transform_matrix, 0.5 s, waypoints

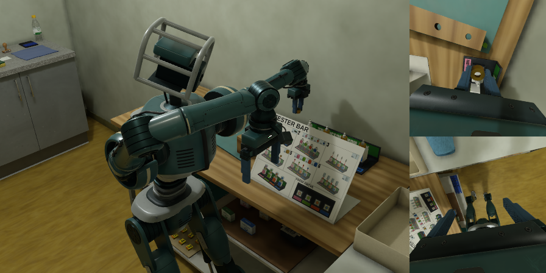R 417 -50 444, 0 0 -100, 0 -100 0, 110. L -2 779 166, 0 0 -100, 10 100 0, 29. Base. Camera 969 -785 1073, -62 60 -50, 71 70 -4
right matrix: 1.000 -0.001 -0.003 0.417 -0.001 -1.000 0.000 -0.050 -0.003 0.000 -1.000 0.444; gripper: 0.110
left matrix: -0.995 0.100 0.000 -0.002 0.100 0.995 0.000 0.779 0.000 0.000 -1.000 0.166; gripper: 0.029
base: 0.000 0.000 0.000

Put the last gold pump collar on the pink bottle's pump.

right matrix: 1.000 0.000 0.000 0.413 0.000 -1.000 0.000 -0.049 0.000 0.000 -1.000 0.446
left matrix: -0.995 0.099 0.003 -0.004 0.099 0.995 0.000 0.779 -0.003 0.000 -1.000 0.165; gripper: 0.000
base: 0.028 -0.003 -0.039
